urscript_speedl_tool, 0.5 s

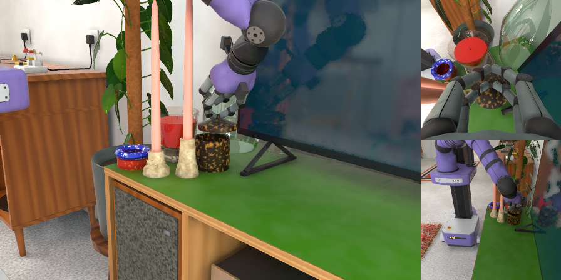R 18 149 827, -28 70 66, 92 0 40, 0, tips 18 -6 146, 18 7 146, -18 11 147, -18 -11 147. Camera 290, 1 26 96, 100 -3 0

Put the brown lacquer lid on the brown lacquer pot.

speedl(in_tool([0.005, -0.014, 0.020, 0.09, 0.00, -0.09]), a=5)
rq_move(255)
set_thumb([0.000, 0.000, 0.000])
set_index([0.000, 0.000, 0.000])
set_middle([0.000, 0.000, 0.000])
set_ring([0.000, 0.000, 0.000])
